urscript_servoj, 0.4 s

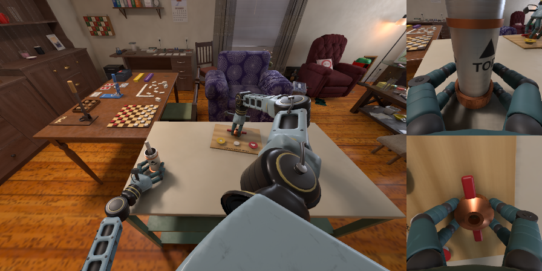R joints 105 91 -128 58 -78 70 -139, 313 -703 24, 0 -1 -100, 24 -97 1, 44, tips 20 -30 130, 19 30 131, -19 30 131, -19 -30 131. L joints 30 -8 -49 58 97 -26 7, 507 -238 33, 32 -93 -17, -95 -32 0, 53, tips 19 35 131, 19 -34 131, -19 -36 131, -19 36 131. Torso joints 666. Base. Head -53 42. Camera 102 -70 572, 44 -59 -68, -80 -60 0
servoj([1.8374, 1.5888, -2.2388, 1.0096, -1.3584, 1.2248, -2.4267]) # right
rq_move(156) # right
set_thumb([0.020, -0.030, 0.130]) # right
set_index([0.019, 0.030, 0.131]) # right
set_middle([-0.019, 0.030, 0.131]) # right
set_ring([-0.019, -0.030, 0.131]) # right
servoj([0.5159, -0.1397, -0.8542, 1.0150, 1.6858, -0.4498, 0.1221]) # left
rq_move(133) # left
set_thumb([0.019, 0.035, 0.131]) # left
set_index([0.019, -0.034, 0.131]) # left
set_middle([-0.019, -0.036, 0.131]) # left
set_ring([-0.019, 0.036, 0.131]) # left
set_torso([0.666])
set_base([0.000, 0.000, 0.0000])
set_head([-0.9331, 0.7411])

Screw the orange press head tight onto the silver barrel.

servoj([1.8619, 1.6073, -2.2057, 1.0253, -1.4012, 1.2665, -2.4168]) # right
rq_move(189) # right
set_thumb([0.018, -0.013, 0.126]) # right
set_index([0.019, 0.002, 0.122]) # right
set_middle([-0.019, 0.002, 0.122]) # right
set_ring([-0.019, -0.003, 0.122]) # right
servoj([0.5154, -0.1385, -0.8548, 1.0172, 1.6852, -0.4495, 0.1235]) # left
rq_move(132) # left
set_index([0.019, -0.035, 0.131]) # left
set_middle([-0.019, 0.004, 0.118]) # left
set_ring([-0.019, -0.005, 0.118]) # left
set_base([0.000, 0.000, -0.0002])
